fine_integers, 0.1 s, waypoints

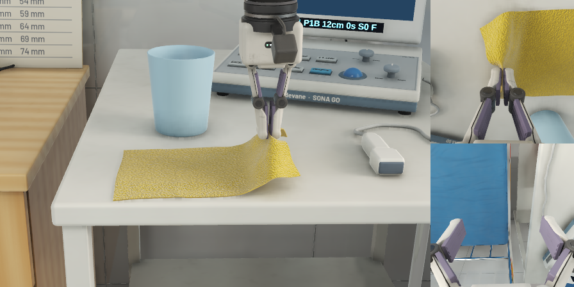R 680 -249 199, 0 0 -100, 0 100 0, 96. L 507 288 62, 0 -3 -100, 0 100 -3, 2. Camera -261 398 326, 93 -5 -35, -5 -100 2
67968,-24898,19924,-18,-31394,14,9600,50730,28845,6243,2,31366,-513,246

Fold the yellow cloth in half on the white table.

68001,-24859,19903,-16,-31406,29,9600,50749,31633,8947,2,31383,-1345,563
